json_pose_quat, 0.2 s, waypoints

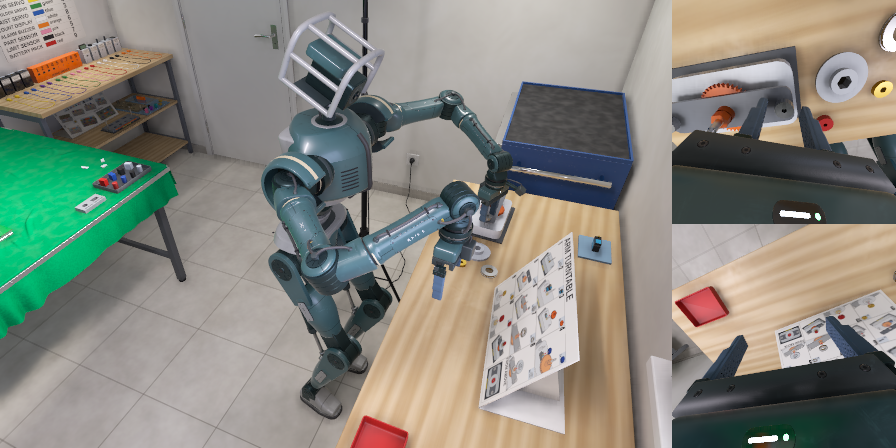R 487 -252 312, 0 0 -100, 0 100 0, 110. L 448 329 90, -1 1 -100, -34 -94 -1, 45. Base. Camera 669 -993 1037, -42 67 -61, 86 51 -3
{"right": {"position": [0.487, -0.252, 0.312], "rotation": [0.000, 0.000, 1.000, 0.000], "gripper": 0.110}, "left": {"position": [0.448, 0.329, 0.090], "rotation": [0.004, -0.985, 0.170, 0.006], "gripper": 0.045}, "base": [0.000, 0.000, 0.000]}

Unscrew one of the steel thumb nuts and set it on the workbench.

{"right": {"position": [0.487, -0.252, 0.311]}, "left": {"position": [0.448, 0.329, 0.084], "rotation": [0.003, -0.986, 0.165, 0.001], "gripper": 0.039}}
